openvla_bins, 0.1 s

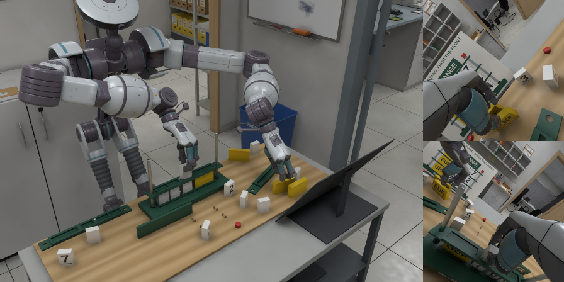R -92 88 1497, 0 93 36, 60 29 -75, 15, tips 22 41 152, 30 75 154, 6 76 154. L 261 122 1526, 23 78 58, -43 -45 78, 26, tips 21 -35 153, 30 -82 155, 5 -81 154. Base. Camera 988, 0 -86 -51

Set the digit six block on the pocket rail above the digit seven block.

130 128 128 132 127 130 1 128 128 128 128 128 128 128 128 128 128 128 128 128 128 128 57 128 128 128 128 128 128 128 128 128 128 128 128
